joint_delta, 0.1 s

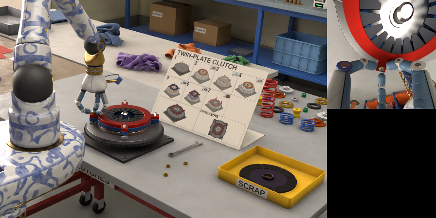R joints -53 32 -36 122 33 36 139, 413 147 104, 0 0 -100, -83 -56 0, 24, tips 0 -20 132, 18 10 133, -17 10 133. Torso joints 594. Base. Camera -734 -1134 822, 71 60 -37, 66 -75 6

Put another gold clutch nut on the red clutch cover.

R486479481499478520511501t500500500i500500500m500500500 B500500500
